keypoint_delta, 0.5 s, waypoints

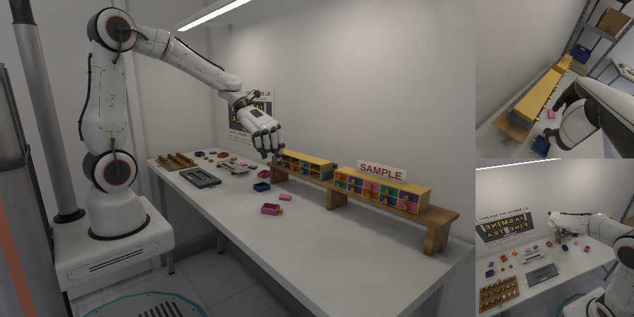R 110 267 941, 17 98 11, 61 -1 -79, 28, tips 21 32 177, 21 101 178, 9 62 105, -14 57 94, -31 55 85. Base. Camera 405, -1 28 96, 100 4 0

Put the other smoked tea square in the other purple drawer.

R416529669475503479482503497t500500500i500500500m500501500r500500499l500500500 B500500500
